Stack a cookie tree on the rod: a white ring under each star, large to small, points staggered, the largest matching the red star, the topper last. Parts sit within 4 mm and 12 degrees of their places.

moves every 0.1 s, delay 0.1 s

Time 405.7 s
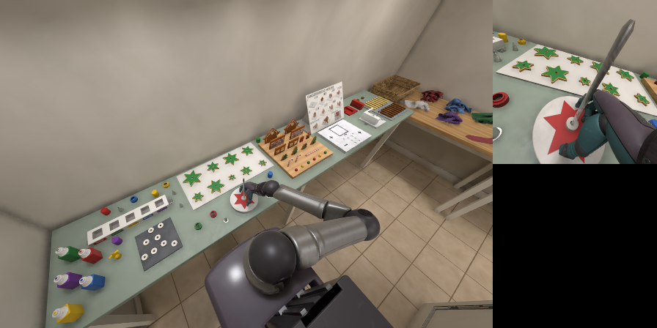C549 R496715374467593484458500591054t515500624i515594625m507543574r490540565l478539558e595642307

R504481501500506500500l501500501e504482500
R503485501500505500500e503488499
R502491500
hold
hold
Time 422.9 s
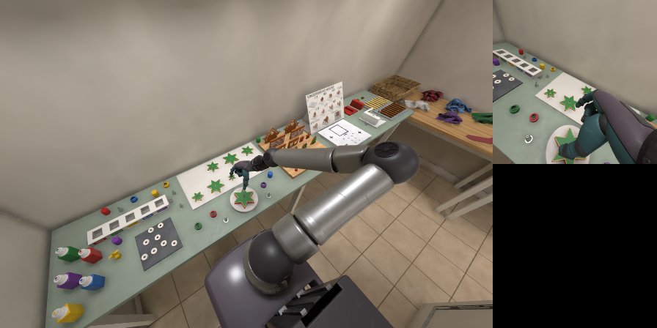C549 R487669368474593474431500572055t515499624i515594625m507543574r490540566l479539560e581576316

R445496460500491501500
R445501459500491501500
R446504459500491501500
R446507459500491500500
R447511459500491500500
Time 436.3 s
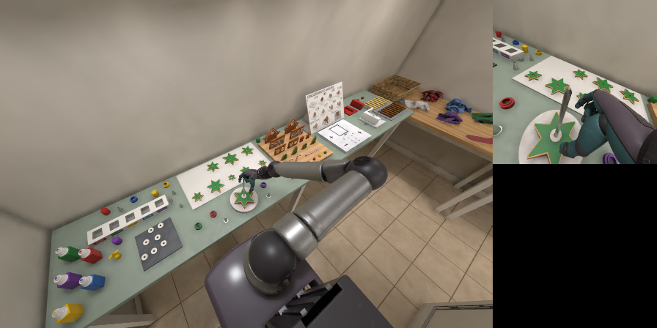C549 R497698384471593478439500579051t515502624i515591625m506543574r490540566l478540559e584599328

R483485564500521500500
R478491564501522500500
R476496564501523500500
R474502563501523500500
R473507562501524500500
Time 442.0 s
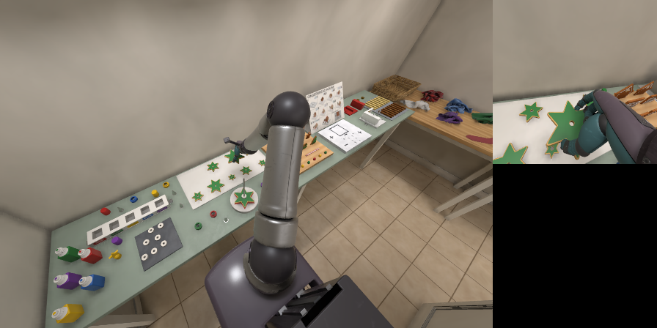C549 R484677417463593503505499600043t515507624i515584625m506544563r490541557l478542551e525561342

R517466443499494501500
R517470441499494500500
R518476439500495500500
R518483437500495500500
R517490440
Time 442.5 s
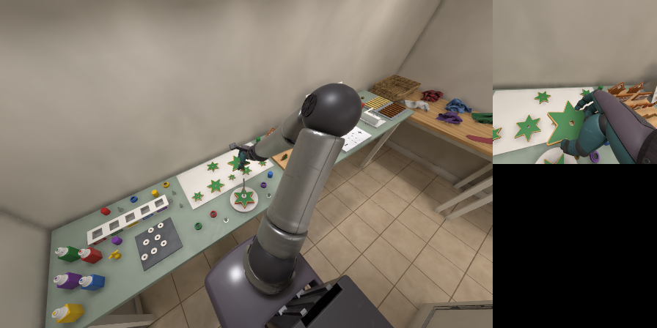C549 R491664392463593500497499600043t515507624i515584625m506545563r490543556l478542551e539547322

R515498446499497500500
R511502459e513495476
R507503475499498501500e509498487
R504502488e505500495
R502501495e503501498
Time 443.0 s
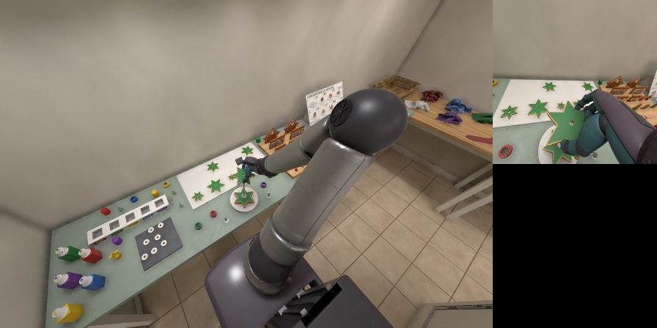C549 R496663374463593498493500600043t515507624i515584625m506545563r490543556l478542551e546543308

Re502501500
hold
R500500499
hold
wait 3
R501505500
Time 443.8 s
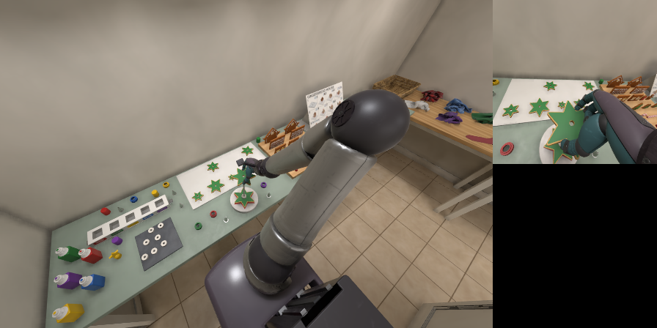C549 R497663373463593497493500600043t515507624i515584625m506545563r490543556l478542551e547543307

R501511500
R500515501
R500516500
R500515500
R500517499
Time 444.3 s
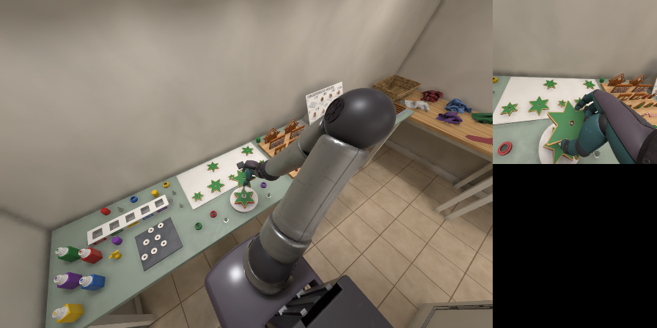C549 R497669374462593497493500600043t515507624i515585625m506545563r490543556l478542551e546545312

R501523499
R501532499
R501540499
R500546499
R500549499
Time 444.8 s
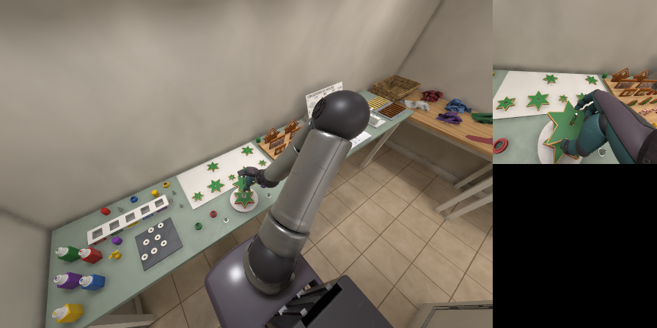C549 R497679374462593497493500600043t515507624i515585625m506545563r490543556l478542551e546551325

R500550499
R500549499e505546540
R500546499e505545534
R500537499e503537526
R500526499e503527517
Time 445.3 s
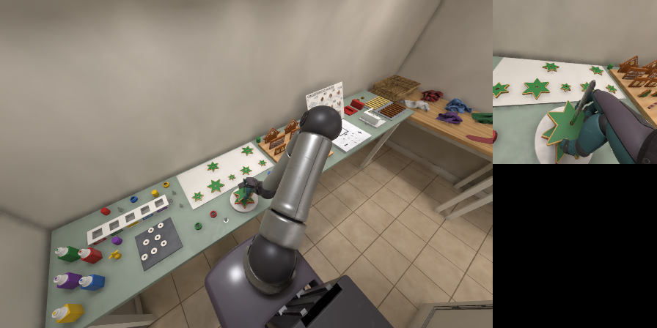C549 R497702374462593497493500600043t515507624i515585625m506545563r490543556l478542551e547570343

R500515498e501516510
R501507499
hold
hold
hold
Rt500506500i501494500
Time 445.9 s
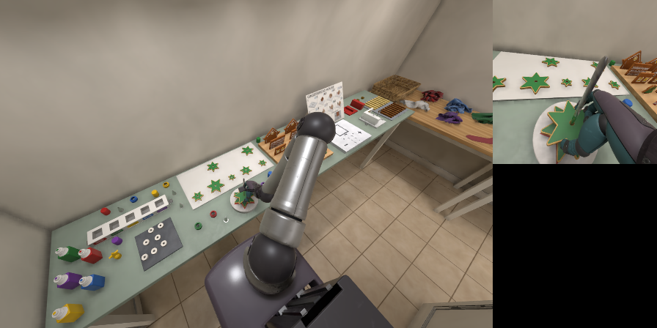C549 R497708374463593497493500600043t515507624i515585625m506545563r490543556l478542551e548578348

Rt499500500i500500501
Rt500498500i500502500
Rt500496500i500504500
Rt500494500i500506499m500499503r500499502l500499501
Rt500496500m500499507r500497503l500500503
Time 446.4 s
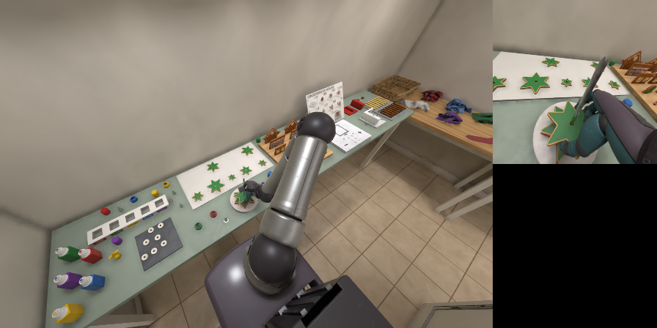C549 R497708374463593497493500600048t515504624i515588625m506545563r490543556l478542551e548578348

Ri500503500m500498507r500499505l500499504
Rm500499507r500499503
R501494499r500500502l501498505
R504484499m500501503r500500502l501498503
R507469499500498500500r500500502l501499503
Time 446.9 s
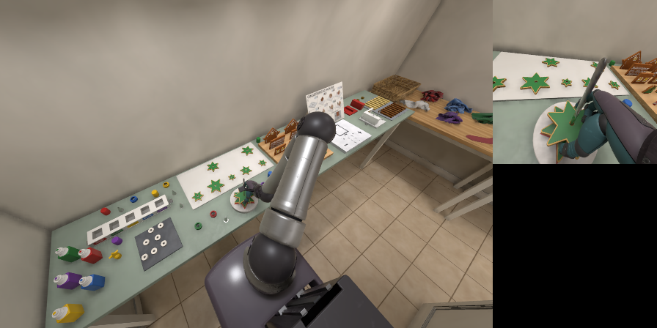C549 R497707374463593497493500600052t515501624i515593625m506543573r490541561l478540557e548577347

R510455499500496500500m500500501r500500502
R510443498500493500500r500500502
R507437497500491500500t500501500r500500502l500500501
R500435493500490500500r500500502
R490437489500489500500
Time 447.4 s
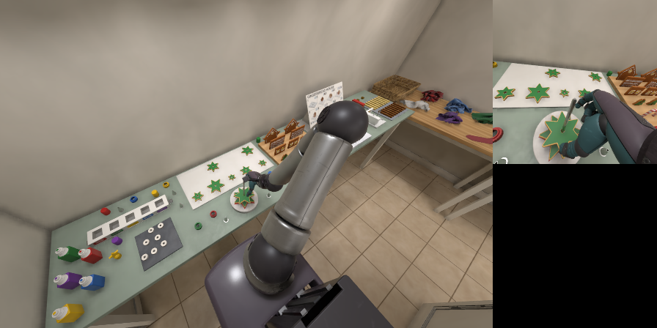C549 R500689374463593495486500599052t515501624i515593625m506543574r490541564l479539559e552560331

R476447484500488500500
R461460480500487500500
R448476476500486500500
R441489474500486500500
R438499472500485500500
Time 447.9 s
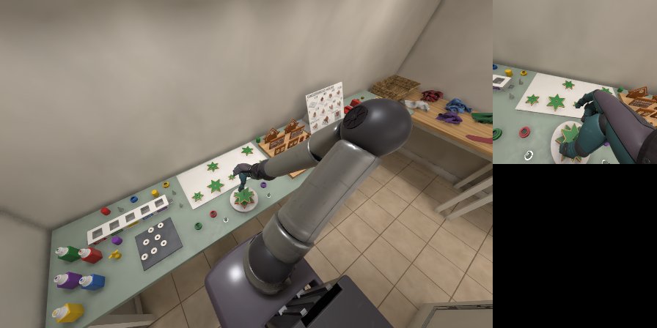C549 R486667366465593488467500594051t515502624i515593625m506543574r490541565l478539560e555549312

R438505472500485500500
R439509471500485501500
R439511471500485501500
R440514472500484501500
R440518474500484500500
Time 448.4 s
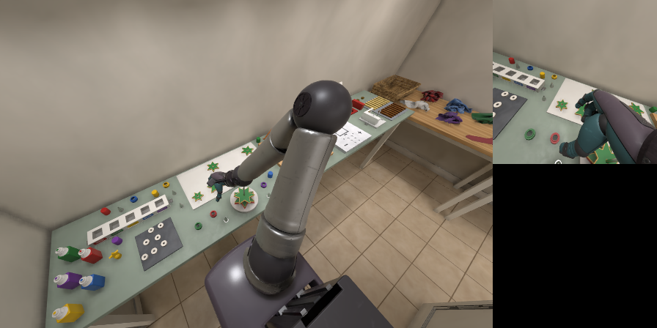C549 R460670353469593480447500585051t515502624i515593625m506543574r490541565l478539560e534546322

R441521476500484500500
R441524477501485500500
R442527479501485500500
R443530480501485500500
R444532483500486500500
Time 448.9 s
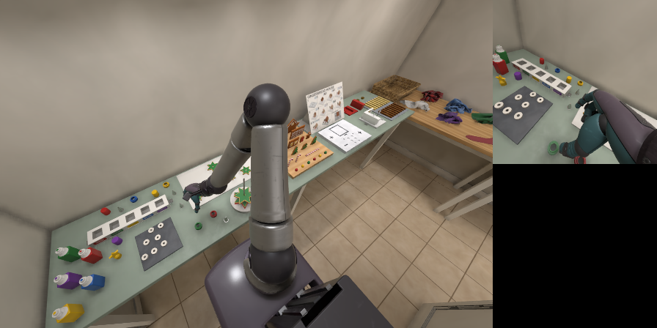C549 R435680343474593473428500570051t515502624i515593625m506543574r490541565l478539560e511553335

R444534484500486500500
R445535486500487500500
R445536487500488501500
R446537488500489501500
R447538489500490501500
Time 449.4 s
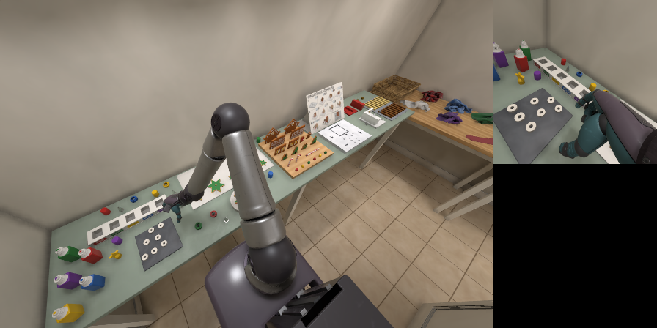C549 R411695337480593468416501554051t515502624i515593625m506543574r490541565l478539560e490569345

R451537490501491500500
R458533492501493500500
R470525494
R483515497500498501500
R493507499
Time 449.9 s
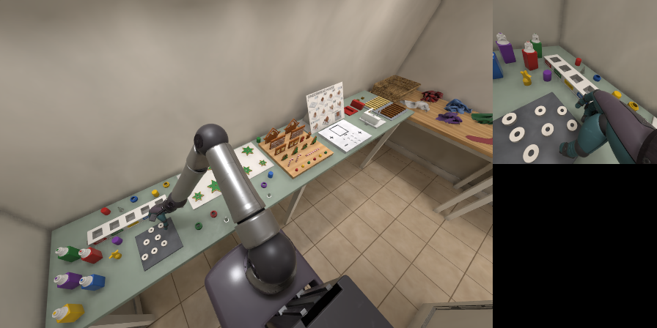C549 R392710333484593467410501544051t515502624i515593625m506543574r490541565l478539560e475588348

R498503499
hold
hold
hold
hold
hold
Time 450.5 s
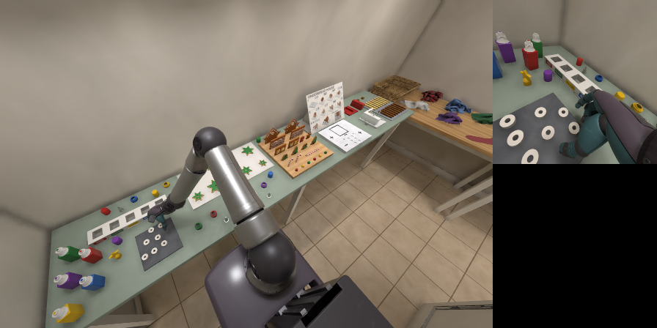C549 R391711333484593466410500544051t515502624i515593625m506543574r490541565l478539560e473591348

hold
R502499501
hold
R502499501
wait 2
R502501502t500513500i500488500
R502503505
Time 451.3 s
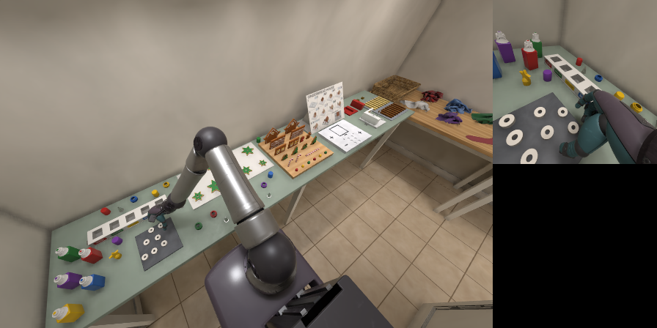C549 R391711333484593466410500544051t515502624i515593625m506543574r490541565l478539560e473591348

R502506506t500512500i500489500
R502507506i500493500
R502509504501499500500i501495500m500500499l500500499
R501509503i500496500m500500501l501500500
R501510502t500503500i500496500m500500501
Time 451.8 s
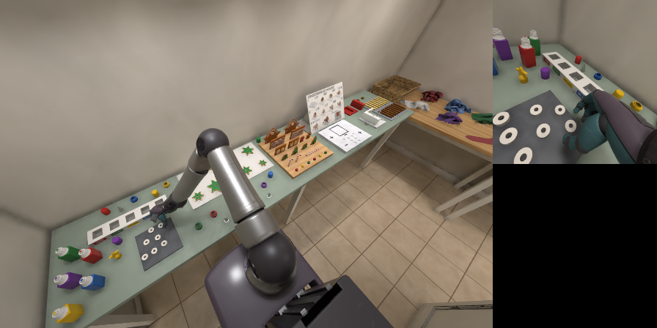C549 R391714335484593467410500543029t515516624i515577625m506543574r490541565l478539560e474594350

R501509501t500504500
R502508500t500501500
R501506500t500505499i500493499m500500498r500500499l500500499
Rt500502500i500498500m500500499r500499500l499500500
Rt500506499i500494499m500500499r500500499l500500499
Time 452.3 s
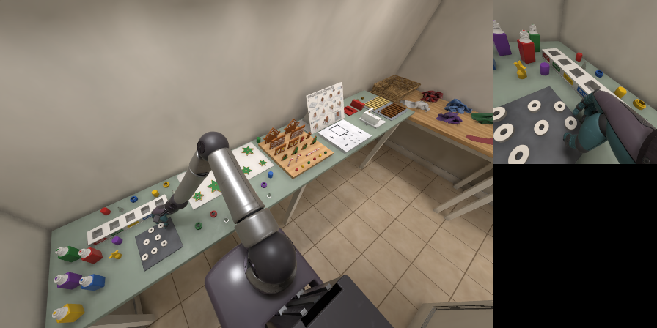C549 R391718336484593467410500543023t515520624i515572625m506543574r490541565l479539559e474598351

Rt500499500i500503500m500500501r500500501l500500501
hold
hold
hold
R501499498t500504500i500496500
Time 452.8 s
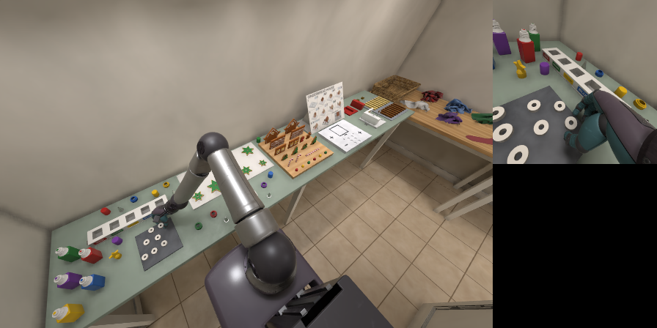C549 R391719336484593467410500543022t515521624i515572625m507543574r490540566l479539560e474598351

Ri500496500
R501499498i500496500
R501499499t500503500i500496500
Ri500496500
Rt500503500i500496500
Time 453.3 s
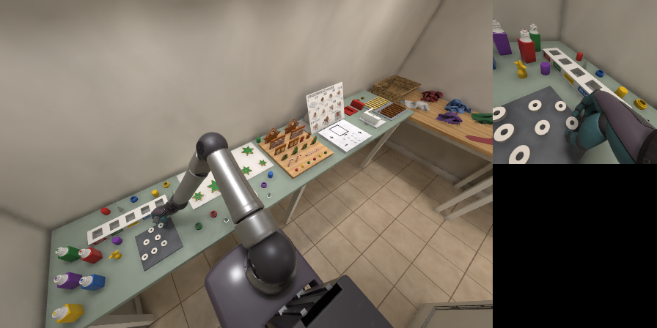C549 R391719335484593467410500543015t515526624i515567625m507543574r490540566l479539560e473598351

Rt500503500i500496500
Rt500500501i500498500
Rt500502499i500497499l500500499
Rt500507498i501493498m500500497r500500497l501500497
Rt500511497i501490497
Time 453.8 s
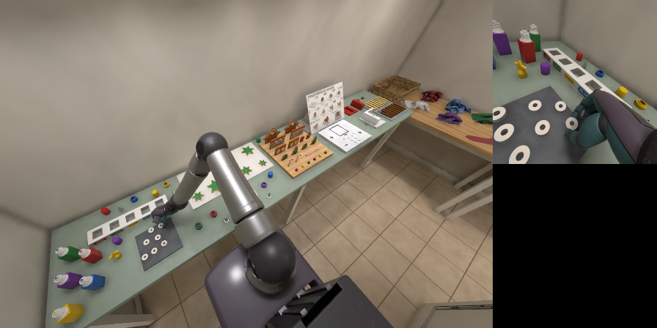C549 R391719335484593467410500543012t515527624i515564625m507543574r490540566l478539559e473598351

R501498499m500500497r500500497l501501497
R501488499t501510498m500500497r500500497l501500497
R503477500t501510498i502491498m500500497r500500497l500500498
R510466503500501500500i502490498m500500497r500500497l500500498
R521461506499502500500m500500497r500500497l500500498
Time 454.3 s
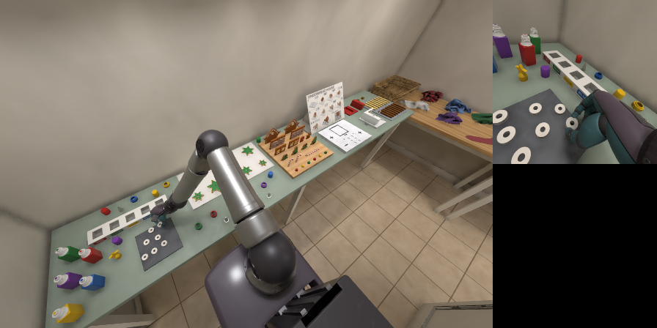C549 R391714335484593467410500543010t515529624i516564625m507543569r490540561l479539555e474595350

R535459512499503500500
R547460516500504500500i501490497m500500497r500501498l500501498
R555462519500505500500
R558464519500505500500
R559467519500506500500m500501498r499501499l500501499
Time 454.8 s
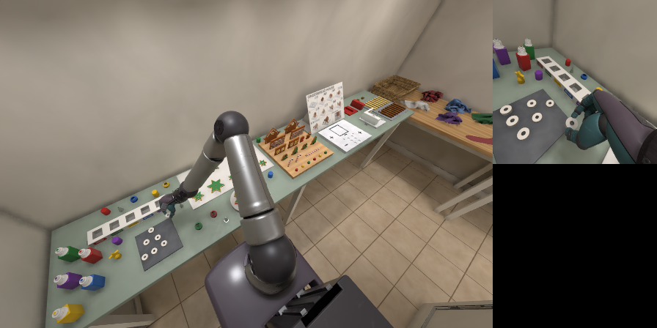C549 R408697342482593468412500548010t515528624i516563625m507543565r490541558l479540552e490579351

R560469520500506500500
R561471520499507500500
R561471520499507500500m500501499r500501499l500501499
R562472520499507500500
R561472521500507500500
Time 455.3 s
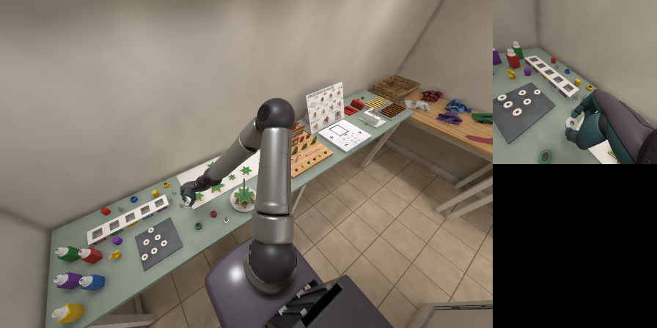C549 R433684351479593470418500557011t515528624i516563625m507545563r490542556l478542551e519569349

R562472521500507500500
R562472521500507500500
R562473520500507500500
R562474521500507500500
R562475521500507500500
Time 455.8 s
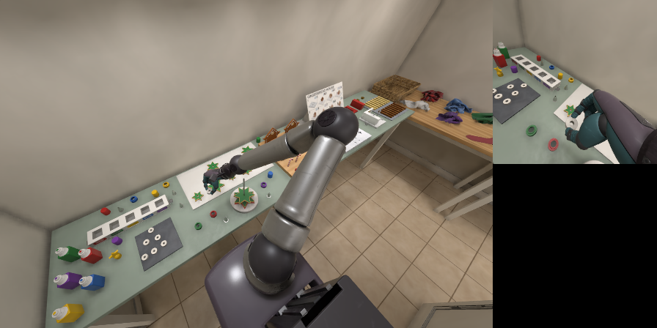C549 R459672360476593472424500565011t515528624i516563625m507545562r490542556l478542551e554568337

R563477522499507500500e564522453
R564479522500506500500
R563483521500505500500
R557489519500504500500
R547494515
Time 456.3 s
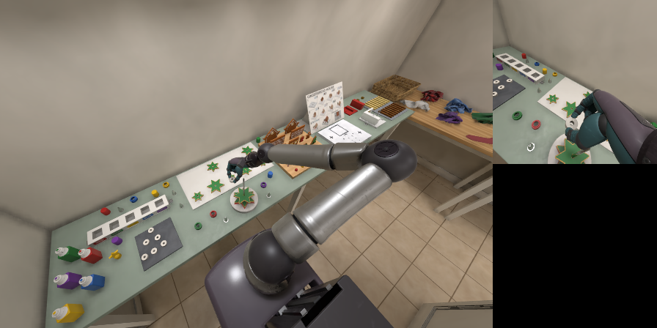C549 R486663370473593475431500572011t515528624i516563625m507545562r490543556l478542551e580576317

R531498510500502500500
R517500506
R507501502
hold
hold
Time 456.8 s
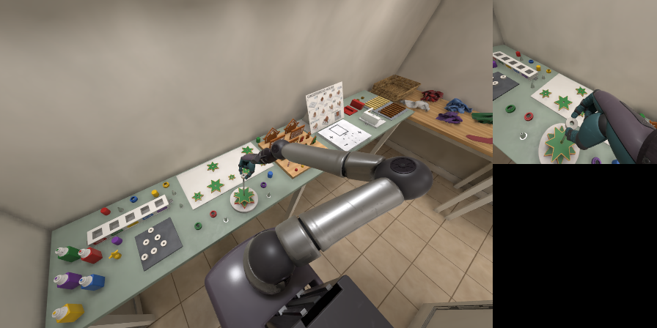C549 R497663374472593475432499574011t515528624i516563625m507545562r490543556l478542551e588581310

R500500499
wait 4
R498500499
hold
hold
R499500499
hold
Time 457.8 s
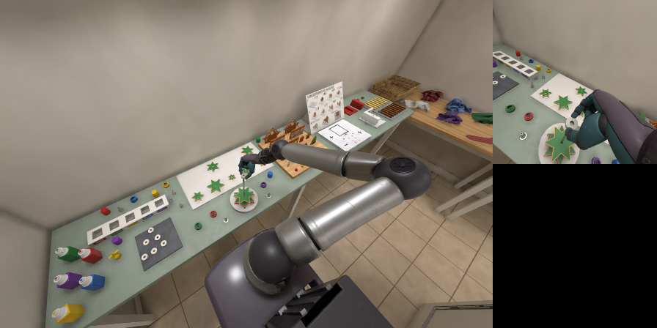C549 R496663374473593475432500574011t515528624i516563625m507545562r490543556l478542551e588581310

hold
R499506499
R499512499
R499516499
R499517499
R499519499
R500522499e501512509
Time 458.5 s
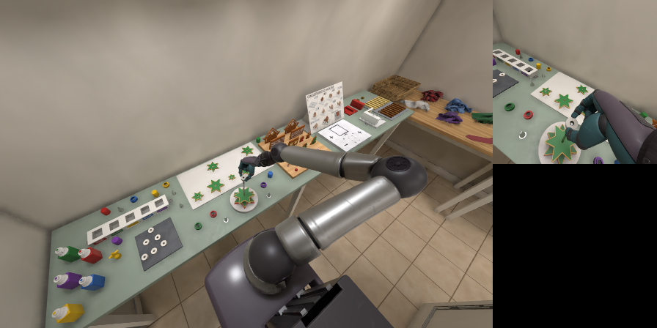C549 R496668374472593475432500574011t515528624i516563625m507545562r490543556l478542551e588583312

R500532499e502519513
R500541499e502525516
R500550499
R499554499
R499554499
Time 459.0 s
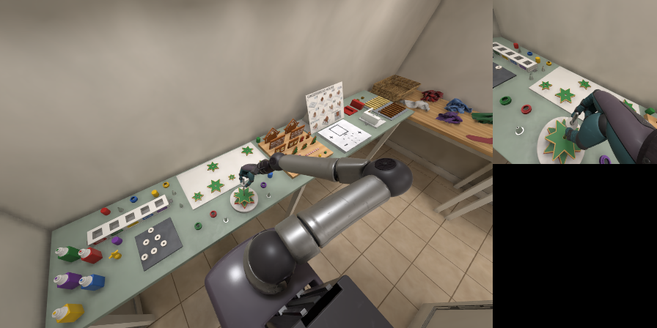C549 R496683374472593475432500574011t515528624i516563625m507545562r490543556l478542551e588592318

R499552499
R500542499
R500531499
R500518499
hold
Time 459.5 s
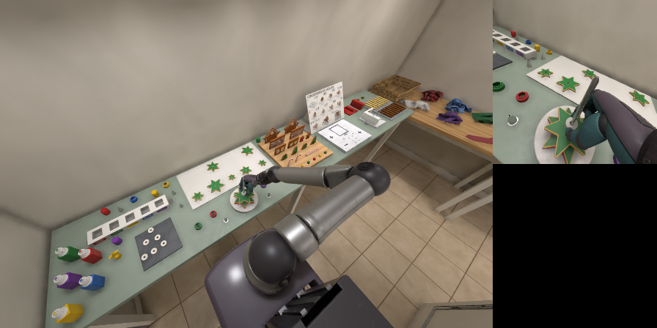C549 R496703374472593475432500573011t515528624i516563625m507545562r490543556l478542551e588604325

R500503499
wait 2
Rt501508498i501493498
Rt500503499i500498499
Rt500499500i500501500
Rt500497500i500503500
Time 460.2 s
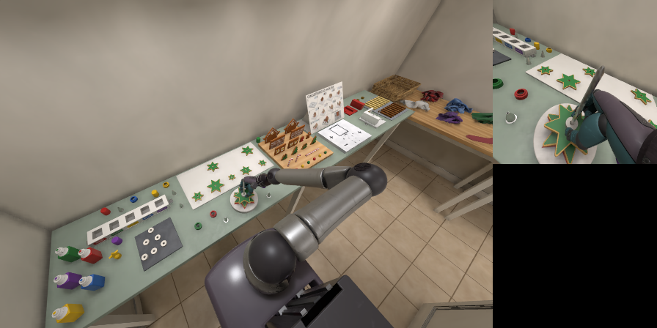C549 R496705374473593475432500574012t516528624i515564625m507545562r490543556l478542551e587606326

Rt500495500i500504500
Rt500483500i500518500m500499505r500500503l500498503
Rt500479500i500523500m500498507r500499504l500499503
Ri500517500m500498507r500498507l501498505
Ri500508500m499500506r500499504l501499503
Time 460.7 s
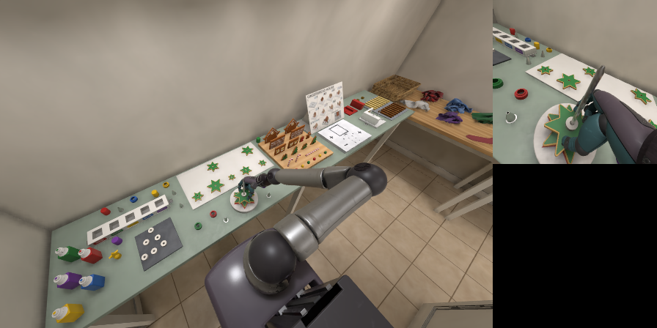C549 R496705374473593475432500574040t516509624i515585626m507544568r490542559l478541553e587606326

Rm499500505r500500503l501498503
Rr500500502l501499503
Rr500500502
R500497499r500500502l500500502
R501488502
R503478506500499500500r500499501
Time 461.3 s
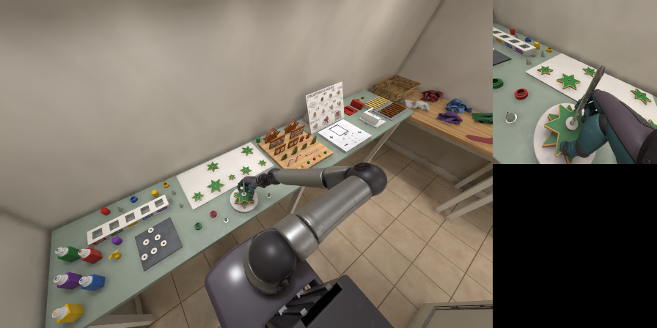C549 R496705374473593475432500574047t516504624i515589626m506543574r490541565l479539559e587606326

R501467519500496500500
R496462532500492500500
R481466540500489500500e487509522
R465475542500487500500e476515537
R449488536500486500500
